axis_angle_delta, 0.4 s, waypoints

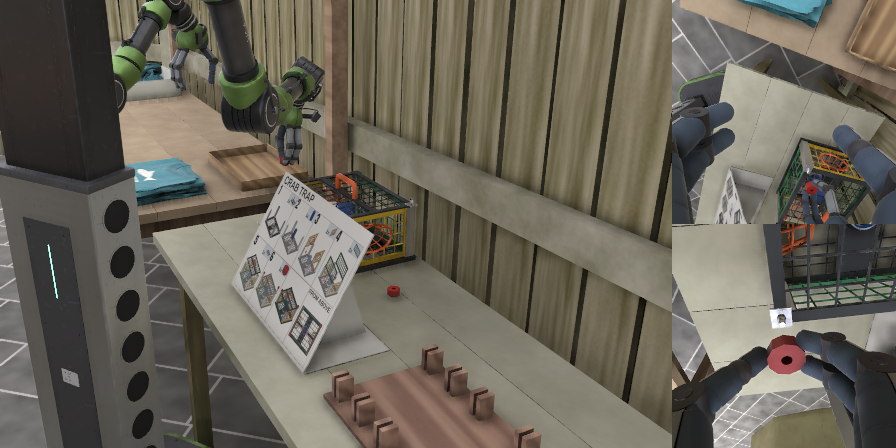R 556 -53 1005, -17 4 -98, -54 -84 6, 21, tips 0 -20 144, 12 18 146, -12 19 146. L 554 231 1183, 0 0 -100, 94 -34 0, 79, tips 0 49 146, 12 -48 147, -12 -48 147. Base. Camera -1006 -1081 1582, 81 45 -38, 49 -87 0

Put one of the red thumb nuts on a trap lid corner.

right position: -0.1 -0.1 -3.4; rotation: -0.39 0.21 -0.90 0.8; gripper: 0.7; thumb: 0.0 1.0 -0.4; index: 0.0 -0.9 -0.3; middle: 0.0 -0.9 -0.3
left position: 0.0 0.0 0.0; rotation: 1.00 -0.03 0.01 0.1; gripper: 8.0; thumb: 0.0 0.0 0.0; index: 0.0 0.0 0.0; middle: 0.0 0.0 0.0
base: -0.1 0.0 0.0
